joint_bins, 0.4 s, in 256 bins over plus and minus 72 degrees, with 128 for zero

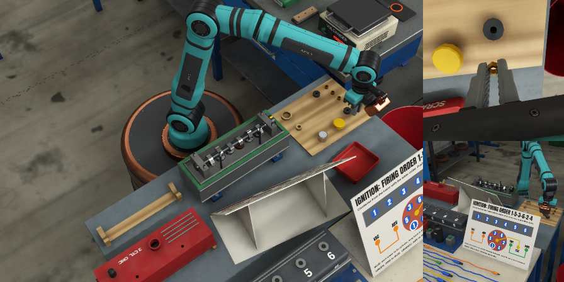R joints -32 9 94 0 77 30, 645 367 62, 0 0 -100, -4 100 0, 12. Camera 1324 -681 1553, -49 31 -81, 61 79 -7

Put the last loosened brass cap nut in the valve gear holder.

128 128 129 128 128 133 0
